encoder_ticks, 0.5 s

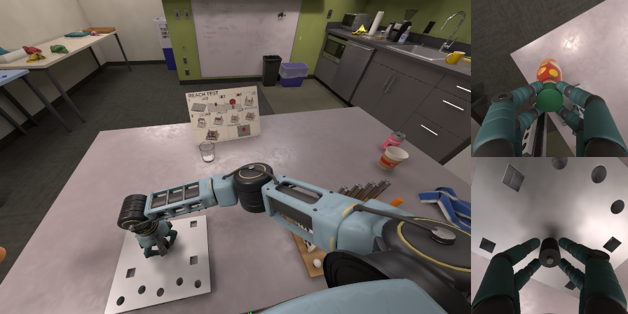R joints 65 -6 -93 67 -113 80 148, 417 104 810, 0 0 -100, -29 96 0, 26, tips 18 -21 131, 19 21 131, -19 21 131, -19 -21 131. L joints 113 65 -93 71 -87 110 -35, 491 471 1146, 0 0 -100, 74 -67 0, 16, tips 19 16 130, 19 -16 130, -19 -13 130, -19 12 130. Torso joints 722. Base. Camera 128 -32 1425, 64 -31 -70, -43 -90 0
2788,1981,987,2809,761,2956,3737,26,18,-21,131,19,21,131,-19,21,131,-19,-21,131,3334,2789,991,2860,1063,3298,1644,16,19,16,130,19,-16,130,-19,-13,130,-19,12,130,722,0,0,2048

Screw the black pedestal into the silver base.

2833,1975,930,2808,826,2920,2988,24,19,-21,131,19,20,131,-19,21,132,-19,-20,131,3336,2789,992,2860,1063,3301,1645,0,17,-9,117,24,20,106,-13,15,114,-13,-17,112,722,0,0,2048
